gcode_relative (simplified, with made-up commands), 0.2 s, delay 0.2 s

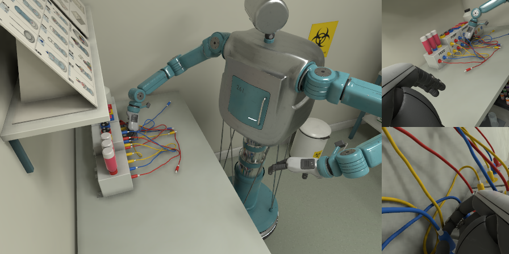R 497 -446 31, 35 -35 -87, 44 88 -18, 2, tips 17 35 106, 20 58 108, 6 46 62. L 292 327 250, -18 -34 -92, -64 75 -15, 96, tips 15 12 123, 21 -106 124, 4 -106 125. Base. Camera 957 577 978, -51 -58 -64, -75 66 0

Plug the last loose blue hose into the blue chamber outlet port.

T1 G91 G1 X0.6 Y-0.3 Z0.1 A-0.1 B-0.2 C-0.3 S0.0
